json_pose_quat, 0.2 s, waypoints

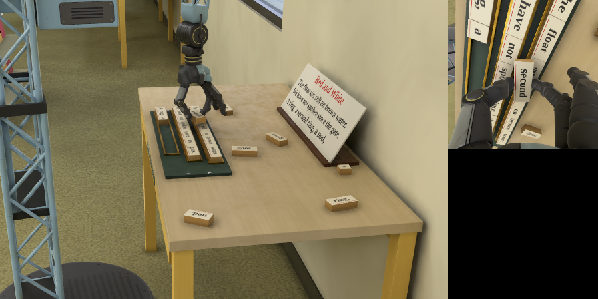R 488 184 71, 5 0 -100, 99 13 5, 31, tips 0 -29 175, 30 95 176, 0 25 178, -30 94 176. Base. Camera -131 -1735 754, 33 87 -38, 94 -35 2
{"arm": {"position": [0.488, 0.184, 0.071], "rotation": [0.018, 0.658, 0.753, 0.018], "gripper": 0.031, "thumb": [0.000, -0.029, 0.175], "index": [0.030, 0.095, 0.176], "middle": [0.000, 0.025, 0.178], "ring": [-0.030, 0.094, 0.176]}, "base": [0.000, 0.000, 0.000]}

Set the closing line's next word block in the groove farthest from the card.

{"arm": {"position": [0.421, 0.192, 0.070], "rotation": [0.016, 0.721, 0.692, 0.014], "gripper": 0.016, "thumb": [0.000, -0.021, 0.173], "index": [0.030, 0.094, 0.177], "middle": [0.000, 0.012, 0.174]}}
